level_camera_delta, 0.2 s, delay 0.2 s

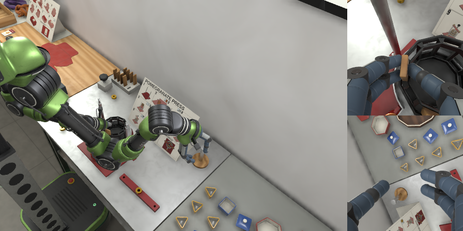R 140 814 534, 36 92 -12, -86 28 -43, 42, tips 0 -30 145, 12 29 147, -12 29 146. L -301 1108 904, -2 72 69, 99 13 -11, 3, tips 0 10 146, 12 -11 146, -12 -9 147. Base. Camera 1291, 5 75 66, 100 -6 0

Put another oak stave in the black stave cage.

R500500500500500500501t500500500i500500500m500500500 L500495500500500500508t500505500i500495500m500495500 B500500500
